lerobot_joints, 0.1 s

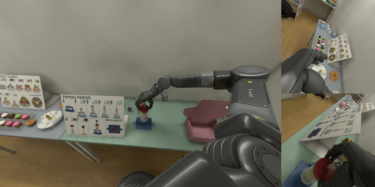R joints 103 70 -118 112 109 -40 -34, 403 -250 199, 0 0 -100, 45 89 0, 52, tips 15 14 124, 24 82 125, 6 81 125, -10 42 56, -22 42 51. L joints -7 134 23 123 -111 55 -8, 494 301 543, 83 -37 -43, -29 -93 23, 96, tips 15 12 123, 21 -106 124, 4 -106 125, -13 -107 122, -28 -104 102. Torso joints 385. Base. Head -28 42. Camera 65 -40 684, 66 -35 -67, -47 -88 0
{"right_j1.pos": 102.5, "right_j2.pos": 70.0, "right_j3.pos": -118.5, "right_j4.pos": 111.8, "right_j5.pos": 108.5, "right_j6.pos": -39.7, "right_j7.pos": -34.0, "right_grip.pos": 54, "right_thumb_x.pos": 15.0, "right_thumb_y.pos": 14.3, "right_thumb_z.pos": 124.3, "right_index_x.pos": 24.0, "right_index_y.pos": 81.6, "right_index_z.pos": 125.5, "right_middle_x.pos": 6.1, "right_middle_y.pos": 81.3, "right_middle_z.pos": 125.3, "right_ring_x.pos": -10.5, "right_ring_y.pos": 42.4, "right_ring_z.pos": 55.9, "right_little_x.pos": -21.9, "right_little_y.pos": 41.7, "right_little_z.pos": 50.9, "left_j1.pos": -6.8, "left_j2.pos": 134.4, "left_j3.pos": 22.8, "left_j4.pos": 123.0, "left_j5.pos": -110.6, "left_j6.pos": 54.7, "left_j7.pos": -7.8, "left_grip.pos": 100, "left_thumb_x.pos": 15.0, "left_thumb_y.pos": 12.0, "left_thumb_z.pos": 123.1, "left_index_x.pos": 21.1, "left_index_y.pos": -105.7, "left_index_z.pos": 124.2, "left_middle_x.pos": 3.9, "left_middle_y.pos": -106.2, "left_middle_z.pos": 125.3, "left_ring_x.pos": -12.6, "left_ring_y.pos": -106.9, "left_ring_z.pos": 121.5, "left_little_x.pos": -28.1, "left_little_y.pos": -104.4, "left_little_z.pos": 102.2, "t1.pos": 384.8, "forward.pos": 0.0, "left.pos": 0.0, "turn_left.pos": 0.0, "pan.pos": -28.0, "tilt.pos": 41.9}

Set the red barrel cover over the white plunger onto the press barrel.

{"right_j1.pos": 102.7, "right_j2.pos": 69.8, "right_j3.pos": -118.8, "right_j4.pos": 112.1, "right_j5.pos": 107.6, "right_j6.pos": -39.5, "right_j7.pos": -32.6, "right_grip.pos": 39, "right_thumb_x.pos": 16.2, "right_thumb_y.pos": 35.9, "right_thumb_z.pos": 120.3, "right_index_x.pos": 22.9, "right_index_y.pos": 69.8, "right_index_z.pos": 124.4, "right_middle_x.pos": 6.1, "right_middle_y.pos": 70.4, "right_middle_z.pos": 123.3, "right_ring_x.pos": -10.7, "right_ring_y.pos": 42.7, "right_ring_z.pos": 55.6, "right_little_x.pos": -21.5, "right_little_y.pos": 41.6, "right_little_z.pos": 50.8, "left_j1.pos": -6.8, "left_j2.pos": 134.4, "left_j3.pos": 22.8, "left_j4.pos": 123.0, "left_j5.pos": -110.6, "left_j6.pos": 54.7, "left_j7.pos": -7.8, "left_grip.pos": 100, "left_thumb_x.pos": 15.0, "left_thumb_y.pos": 11.9, "left_thumb_z.pos": 123.1, "left_index_x.pos": 21.1, "left_index_y.pos": -105.6, "left_index_z.pos": 124.2, "left_middle_x.pos": 3.9, "left_middle_y.pos": -106.2, "left_middle_z.pos": 125.3, "left_ring_x.pos": -12.6, "left_ring_y.pos": -106.9, "left_ring_z.pos": 121.5, "left_little_x.pos": -28.1, "left_little_y.pos": -104.4, "left_little_z.pos": 102.2, "t1.pos": 384.8, "forward.pos": 0.0, "left.pos": 0.1, "turn_left.pos": 0.0, "pan.pos": -28.1, "tilt.pos": 41.9}
